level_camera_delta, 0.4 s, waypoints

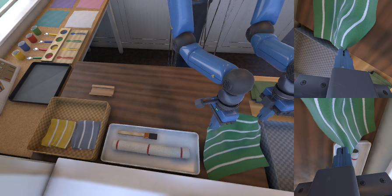R 230 565 183, -2 97 -24, 16 -24 -96, 2. L 428 566 215, -2 97 -25, -16 24 96, 2. Base. Camera 1540, -6 87 49, 100 6 0

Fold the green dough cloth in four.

R500448533485502501498 L506449530485502501498 B500500500
